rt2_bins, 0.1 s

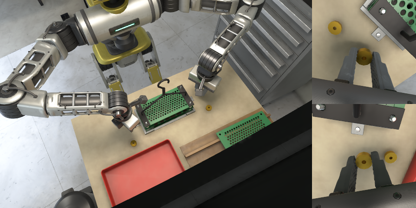R 387 -134 65, 0 0 -100, 93 37 0, 24. L 383 193 73, -1 0 -100, -87 -49 1, 23. Base. Camera 705 -120 850, -41 14 -90, 43 90 -5

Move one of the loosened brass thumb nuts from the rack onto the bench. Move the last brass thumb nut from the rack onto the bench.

0 131 124 116 128 129 106 255 131 132 115 128 126 98 255 128 128 128
